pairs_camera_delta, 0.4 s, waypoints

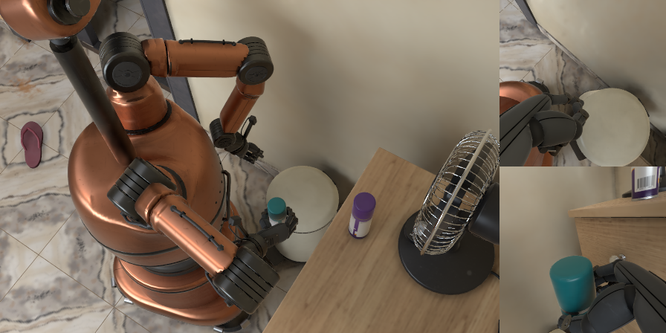R 70 115 1547, 5 -55 84, 100 -2 -8, 41, tips 12 13 105, 18 65 105, 4 67 105, -10 66 102. L 49 -22 1944, 83 48 28, 30 3 -95, 0, tips 27 -66 79, 24 -92 102, 4 -33 54, -8 -32 49. Camera 2291, -8 -45 -89

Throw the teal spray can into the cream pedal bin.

R: position x=+3 y=+16 z=+33 rotation rx=+0.0 ry=+0.0 rz=+0.0 grip=-15 thumb thumb_x=+0 thumb_y=+20 thumb_z=-4 index index_x=+0 index_y=-12 index_z=-2 middle middle_x=+0 middle_y=-8 middle_z=-2 ring ring_x=+0 ring_y=-3 ring_z=+0 | L: position x=+3 y=+17 z=+33 thumb thumb_x=+0 thumb_y=-1 thumb_z=+0 index index_x=+0 index_y=+0 index_z=+0 middle middle_x=+0 middle_y=+0 middle_z=+0 ring ring_x=+0 ring_y=+0 ring_z=+0
